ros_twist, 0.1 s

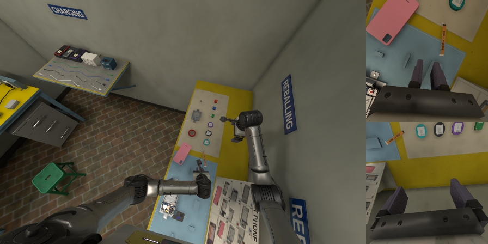R 537 -223 1140, 1 1 -100, 100 3 1, 94. L 304 -77 957, 50 10 -86, 19 -98 0, 20. Base. Camera 221 14 1799, 43 10 -90, 22 -98 0

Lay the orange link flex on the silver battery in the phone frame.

right_twist: {linear: {x: 0.000, y: 0.000, z: 0.000}, angular: {x: 0.00, y: 0.00, z: 0.00}}
right_gripper: {position: 0.094}
left_twist: {linear: {x: 0.142, y: -0.101, z: -0.024}, angular: {x: -0.01, y: 0.11, z: 0.27}}
left_gripper: {position: 0.020}
cmd_vel: {linear: {x: 0.000, y: 0.000}, angular: {z: 0.00}}
